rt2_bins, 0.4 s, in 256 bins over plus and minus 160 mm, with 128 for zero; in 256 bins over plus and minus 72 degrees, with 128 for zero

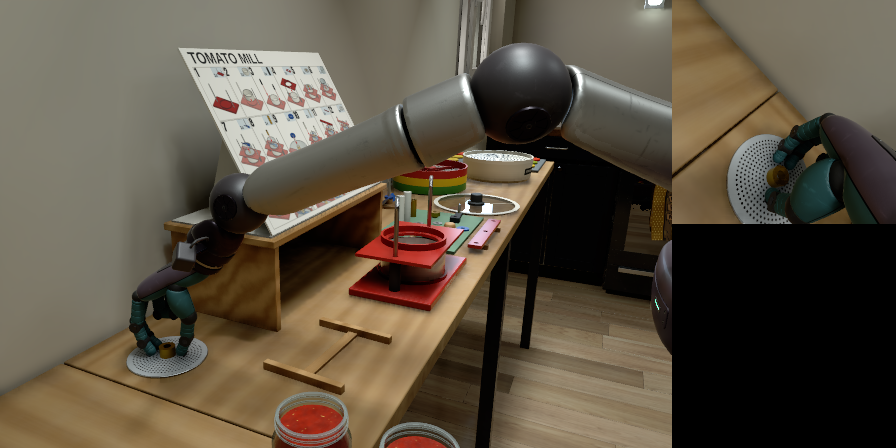R 745 309 18, 0 0 -100, 97 26 0, 27, tips 15 26 124, 24 68 125, 6 69 125, -10 40 66, -21 39 60. Base. Camera 229 794 395, 44 -85 -29, -89 -46 0

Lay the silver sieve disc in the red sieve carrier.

0 128 128 128 128 128 128 211 128 131 128 128 122 128 128 123 128 128 128 128 128 128 128 128 128 128
